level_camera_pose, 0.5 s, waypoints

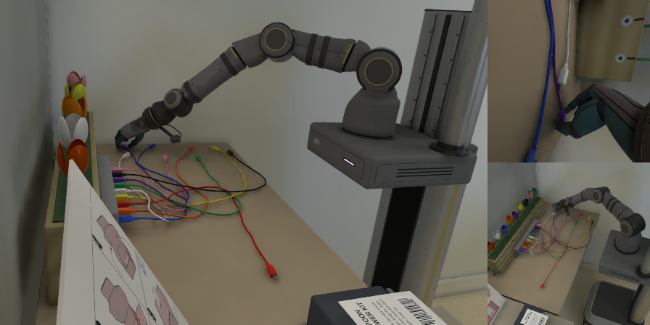R -309 401 1205, -38 74 55, -83 0 -56, 9, tips 13 24 104, 13 55 105, 6 36 62. Base. Camera 413, 3 33 94, 100 -10 0
R423600551462574555417500444009t500500500i500500500m500500500 B500500500

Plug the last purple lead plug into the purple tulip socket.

R423601551462574555417500444004t500504500i500496500m500500499
